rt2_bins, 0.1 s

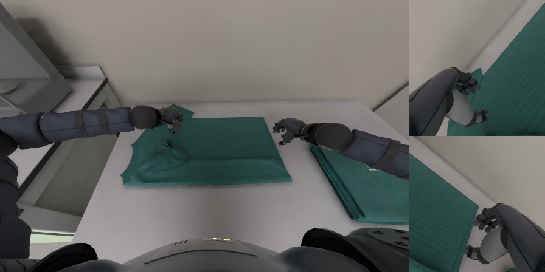R 469 -340 91, 18 0 -98, 98 0 18, 43, tips 15 18 124, 21 76 125, 4 76 125, -13 77 121, -28 79 109. L 553 100 89, 16 -6 -98, -91 37 -17, 43, tips 15 -18 125, 21 -76 126, 4 -76 125, -13 -77 122, -28 -79 109. Base. Head -3 52. Camera 125 -4 549, 62 -3 -78, -5 -100 0

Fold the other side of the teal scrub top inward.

0 134 128 128 128 130 126 136 128 128 128 128 128 128 128 128 128 128 128 128 128 128 128 133 129 128 130 130 128 136 128 128 128 128 128 128 128 128 128 128 128 128 128 128 128 128 128 128 128 128
